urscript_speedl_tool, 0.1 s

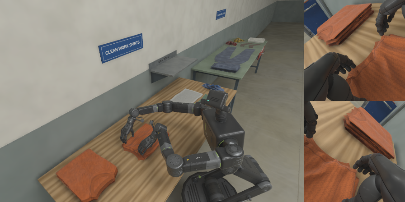R -238 985 1014, -1 100 -2, -60 -2 -80, 75, tips 15 2 125, 21 92 125, 4 92 125, -12 93 121, -27 92 108. L -101 985 907, -11 98 17, 88 1 48, 75, tips 15 -2 124, 21 -92 126, 4 -92 126, -13 -92 122, -28 -93 108. Base. Camera 1045, -3 53 85, 100 5 0

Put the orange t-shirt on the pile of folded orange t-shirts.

speedl(in_tool([0.004, -0.003, 0.053, 0.00, 0.00, 0.00]), a=5) # right
rq_move(56) # right
set_thumb([0.000, 0.000, 0.000]) # right
set_index([0.000, 0.000, 0.000]) # right
set_middle([0.000, 0.000, 0.000]) # right
set_ring([0.000, 0.000, 0.000]) # right
set_little([0.000, 0.000, 0.000]) # right
speedl(in_tool([-0.014, 0.004, 0.049, 0.00, 0.00, 0.00]), a=5) # left
rq_move(55) # left
set_thumb([0.000, 0.000, 0.000]) # left
set_index([0.000, 0.000, 0.000]) # left
set_middle([0.000, 0.000, 0.000]) # left
set_ring([0.000, 0.000, 0.000]) # left
set_little([0.000, 0.000, 0.000]) # left
set_base([0.000, 0.000, 0.00])
